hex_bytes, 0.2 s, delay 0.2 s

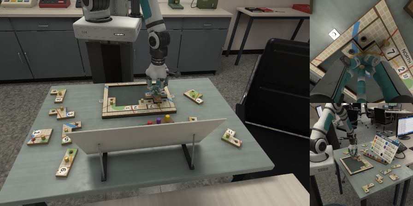R 28 512 751, 0 100 0, -99 0 -14, 8, tips 0 -10 146, 11 -3 147, 8 10 146, -7 10 146, -10 -3 146. Base. Camera 568, 2 62 79, 100 -4 0

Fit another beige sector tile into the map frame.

7E67F882A81981B847FFF800800800800800800800800800800800800800800800800800800
